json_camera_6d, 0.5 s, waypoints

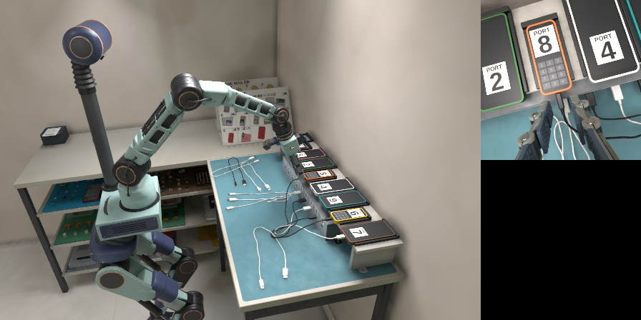R 239 51 1373, 37 77 51, 19 48 -86, 28. Base. Camera 871, -4 -87 -49
{"arm": {"position": [0.239, 0.051, 1.373], "rotation": [0.908, -0.419, -0.031, 0.190, 0.476, -0.858], "gripper": 0.028}, "base": [0.000, 0.000, 0.000]}

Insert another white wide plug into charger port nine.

{"arm": {"position": [0.210, 0.081, 1.290], "rotation": [0.924, -0.276, -0.264, -0.100, 0.493, -0.864], "gripper": 0.028}, "base": [0.000, 0.000, 0.000]}
